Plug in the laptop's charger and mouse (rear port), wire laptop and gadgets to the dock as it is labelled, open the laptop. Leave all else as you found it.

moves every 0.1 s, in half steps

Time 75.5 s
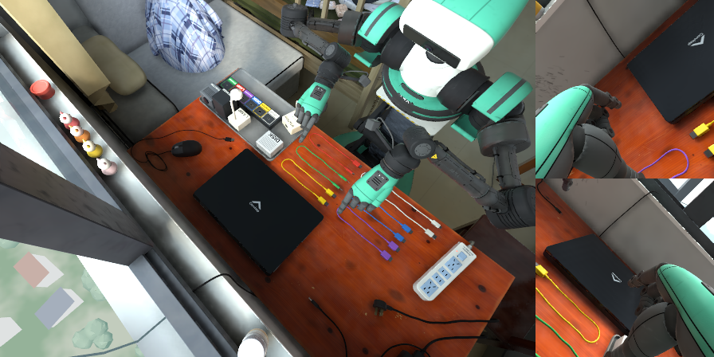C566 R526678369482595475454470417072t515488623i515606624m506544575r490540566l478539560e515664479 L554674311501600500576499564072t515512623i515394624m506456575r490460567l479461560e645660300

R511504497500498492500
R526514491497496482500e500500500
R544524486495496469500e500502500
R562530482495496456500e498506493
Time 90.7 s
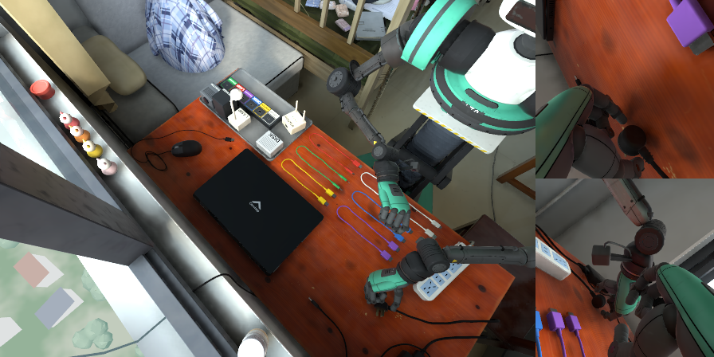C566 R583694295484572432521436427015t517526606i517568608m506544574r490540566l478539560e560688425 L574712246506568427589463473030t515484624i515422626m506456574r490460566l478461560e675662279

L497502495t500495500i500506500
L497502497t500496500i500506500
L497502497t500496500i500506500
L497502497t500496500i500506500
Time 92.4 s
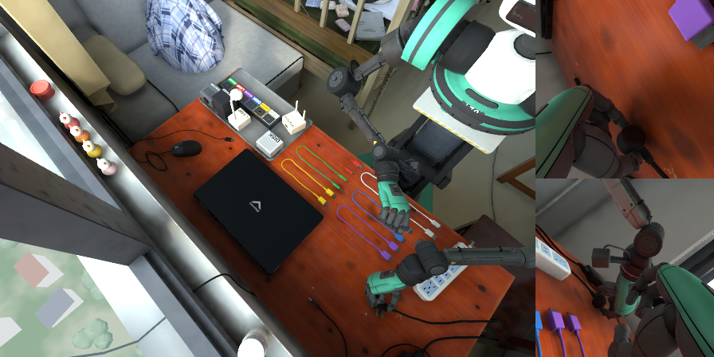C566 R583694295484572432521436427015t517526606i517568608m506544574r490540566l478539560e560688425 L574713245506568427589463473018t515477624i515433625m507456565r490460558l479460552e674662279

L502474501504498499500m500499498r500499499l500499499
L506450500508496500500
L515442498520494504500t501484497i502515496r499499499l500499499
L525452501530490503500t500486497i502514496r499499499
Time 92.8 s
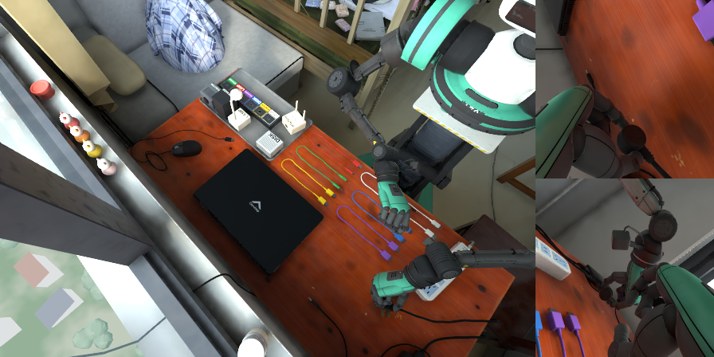C566 R582694295484572432521435427015t517526606i517568608m506544574r490540566l478539560e560688425 L576704245507575434590467472018t515477624i515433625m507455563r490458556l478458551e675659277

L527464500535486502500t501485497i503515496r500498499
L527476500537486503500t501481495i503518494
L527484500536486505500t501483496i503516495
L527488500534486504500t501486497i502513496
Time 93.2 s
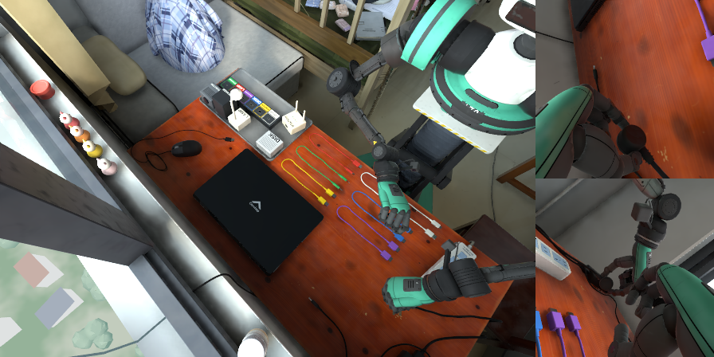C566 R582694295484572432521436427015t517526606i517568608m506544574r490540566l478539560e560688425 L582700246510589456594477474018t515477624i516433625m507455563r490457556l478458551e679657276

L527490500534486504500
L527492500536488505500e518494495
L527492500537488503500
L527492500537486503500t501485496i501515496
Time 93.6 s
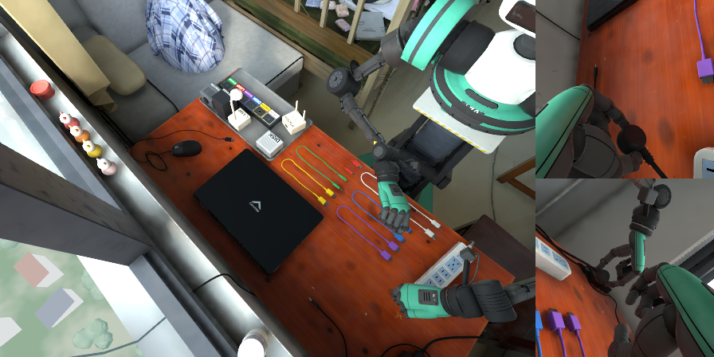C566 R583694295484572432521436427015t517526606i517568608m506544574r490540566l478539560e560688425 L587698247510598482597486479018t515477624i516433625m507455563r490457556l478458551e683656275

L527494500537486503500t501486497i501514497
L530494499534486504500
L530492499534486504500
L529494501536486505500
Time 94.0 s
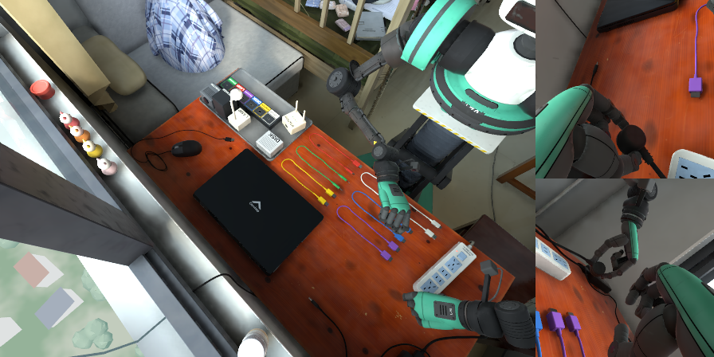C566 R583694295484572432521436427015t517526606i517568608m506544574r490540566l478539560e560688425 L593697248507599508599495486018t515477624i515432626m507455563r490457556l478458551e686657275

L527494500536486505500
L529496501537488503500
L527496500535488502500
L530496499535486502500t502485496i503516495
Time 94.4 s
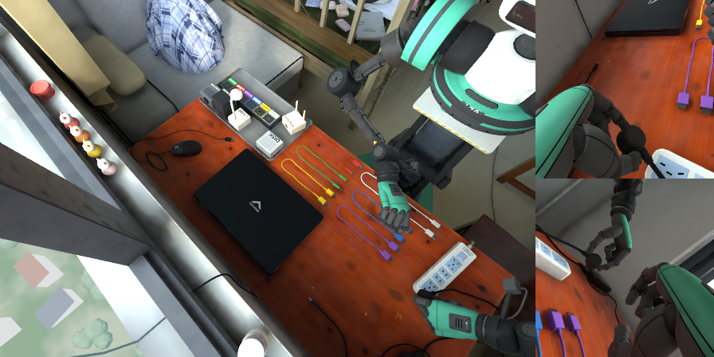C566 R583694295484572432521436427015t517526606i517568608m506544574r490540566l478539560e560688425 L599696249502594534600500495018t514477624i515432626m507455563r490457556l478458551e689659276

L530496499536486505500t502487497i503514496
L529496501536486505500i502514496
L529498501534488504500t502486497
L529498501535488502500t503482496i502516495
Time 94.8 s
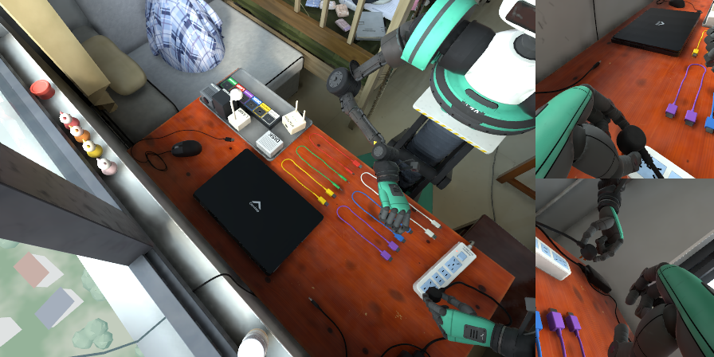C566 R583694295484572432521436427015t517526606i517568608m506544574r490540566l478539560e560688425 L605695250494582556600504505018t514478624i515433625m507455563r490457556l478458551e693661277

L529498503537486503500t502484497i502515496
L530500503536486505500t503481495i503518494
L531502501536486505500t503483496i502516495
L529506501534488504500t503484497i502514496
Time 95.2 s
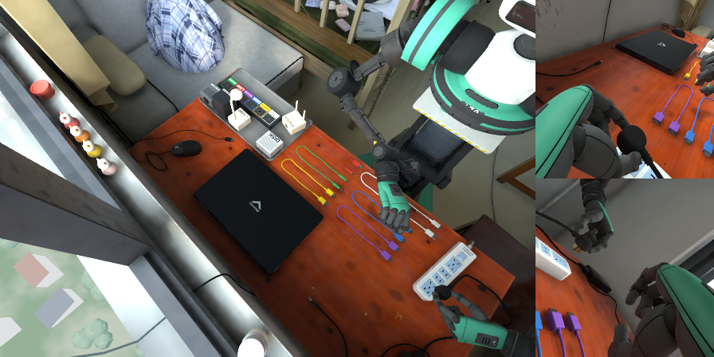C566 R583694295484572432521436427015t517526606i517568608m506544574r490540566l478539560e560688425 L611694251484565575598504517018t514477624i515433625m507455563r490457556l478458551e697664279

L522512503527490502500t502486497i501513496e513508506
L516514503518494502500e509504505
L508510502510496501500
hold
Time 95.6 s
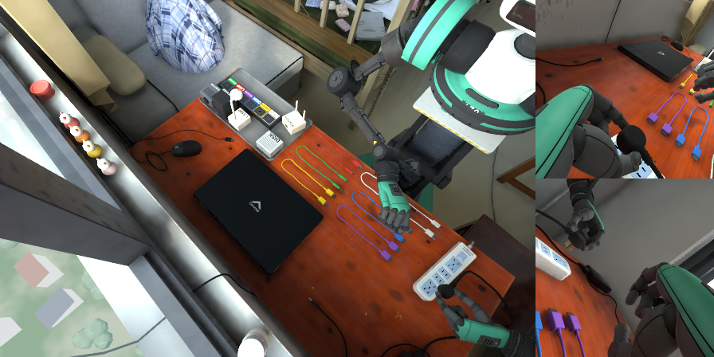C566 R583694295484572432521436427015t517526606i517568608m506544574r490540566l478539560e560687425 L613696252480555581598503522018t514477624i515433625m507455563r490457556l478458551e699666280

hold
hold
L498504506507498498500
L495510511511494497500
L493518517516492497500
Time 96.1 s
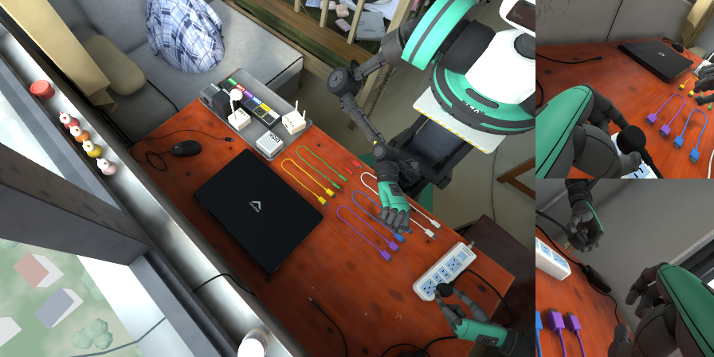C566 R583694295484572432521436427015t517526606i517568608m506544574r490540566l478539560e560687425 L613697253479552583597501524018t514477624i515433625m507455563r490457556l478458551e699667281

L493522517516492497500
L494522513511494497500
L496516505
L499508502t503484496i502515496
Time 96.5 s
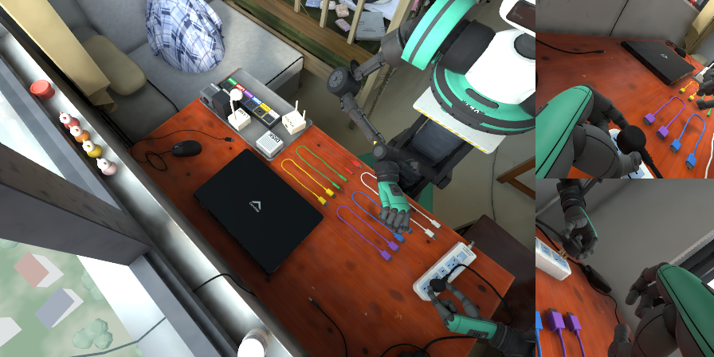C566 R583694295484572432521436427015t517526606i517568608m506544574r490540566l478539560e560687425 L611701256477546586596498527018t514477624i515433625m507455563r490457556l478458551e699669282

Lt503486497i502513497
L502500501
hold
hold
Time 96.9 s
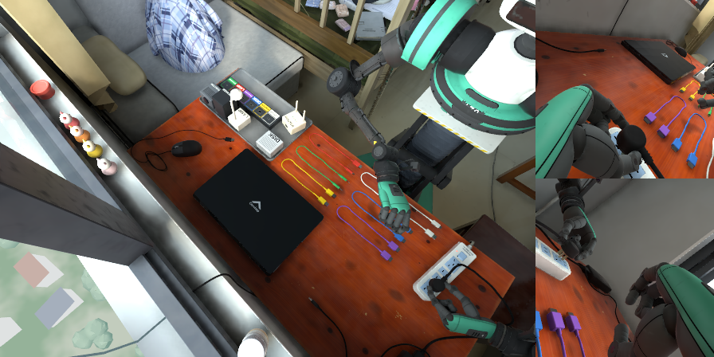C566 R583694295484572432521436427015t517526606i517568608m506544574r490540566l478539560e560687425 L611702256477546586596498528018t515477624i515432625m507455563r490457556l478458551e699669282

L501500498501498503500
L501502498501496503500
L500504500
L502504501
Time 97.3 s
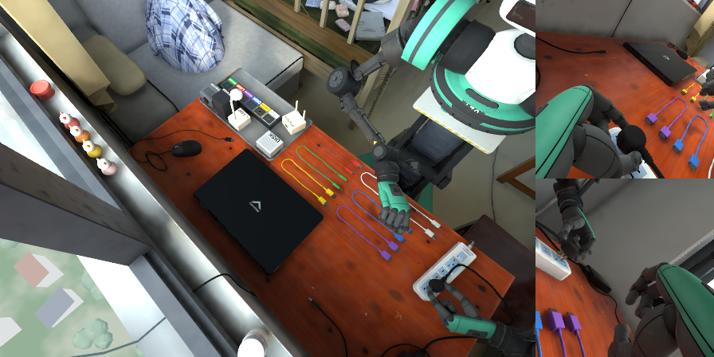C566 R583694295484572432521436427015t517526606i517568608m506544574r490540566l478539560e560687425 L611702255475545586596499529018t515477624i515432625m507455563r490457556l478458551e700670283

hold
L501502503
L500502500
hold
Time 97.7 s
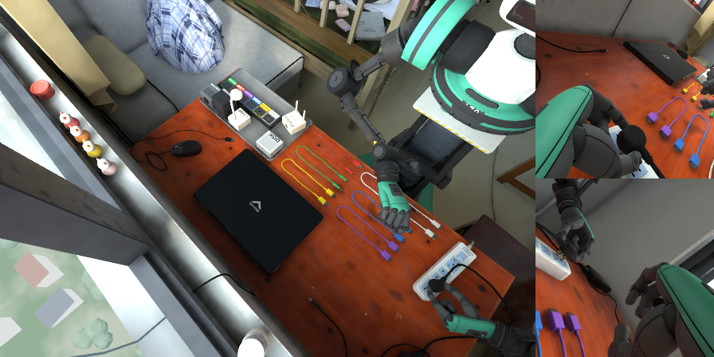C566 R583694295484572432521436427015t517526606i517568608m506544574r490540566l478539560e560687425 L611703255474545586596499529018t515477624i515432625m507455563r490457556l478458551e700670283

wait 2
L497500501
hold
L499500502
hold
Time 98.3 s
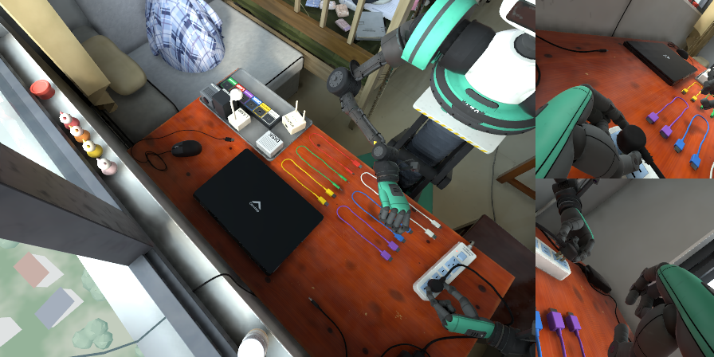C566 R583694295484572432521436427015t517526606i517568608m506544574r490540566l478539560e560687425 L611703256475545586596499529018t515477624i515432625m507455563r490457556l478458551e699670283

hold
L504500501
hold
L501500498
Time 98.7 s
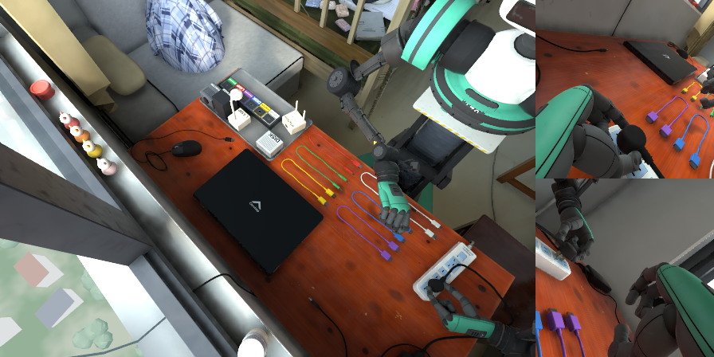C566 R583694295484572432521436427015t517526606i517568608m506544574r490540566l478539560e560687425 L611703256475545586596499529018t515477624i515432626m507455563r490457556l478458551e700670283

Lt502485497i503516496
L498500499t502487497i502514496
hold
L497500501
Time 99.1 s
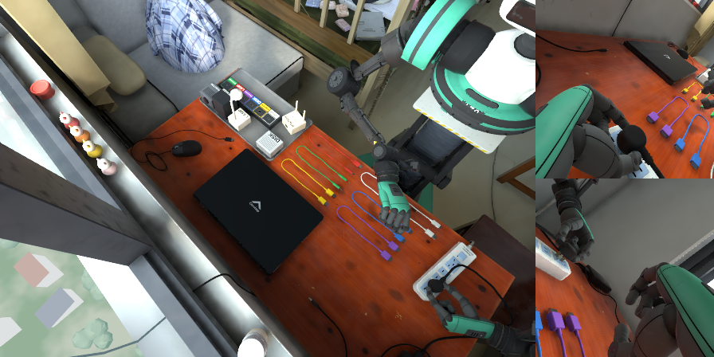C566 R583694295484572432521436427015t517526606i517568608m506544574r490540566l478539560e560687425 L611703255475545586596499529018t515477624i515433625m507455563r490457556l478458551e699670283

L499500502
L501500503
hold
L500502500
